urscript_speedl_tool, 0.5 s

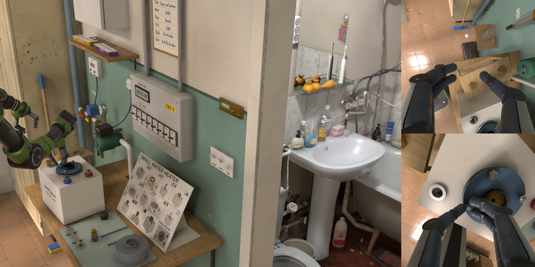R -662 971 1865, 1 100 1, 98 -1 -21, 6, tips 0 -12 146, 12 11 147, -12 11 147. L -866 886 2090, 11 94 33, 91 -22 35, 42, tips 0 30 146, 12 -28 146, -12 -29 147. Base. Camera 1207, 0 40 92, 100 -1 0

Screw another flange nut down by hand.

speedl(in_tool([0.001, 0.000, 0.004, 0.00, 0.00, 0.43]), a=5) # right
rq_move(255) # right
set_thumb([0.000, 0.029, -0.016]) # right
set_index([0.000, -0.023, -0.011]) # right
set_middle([0.000, -0.023, -0.013]) # right
speedl(in_tool([0.000, 0.000, 0.000, 0.00, 0.00, 0.00]), a=5) # left
rq_move(170) # left
set_thumb([0.000, 0.000, 0.000]) # left
set_index([0.000, 0.000, 0.000]) # left
set_middle([0.000, 0.000, 0.000]) # left
set_base([0.000, 0.000, 0.000])
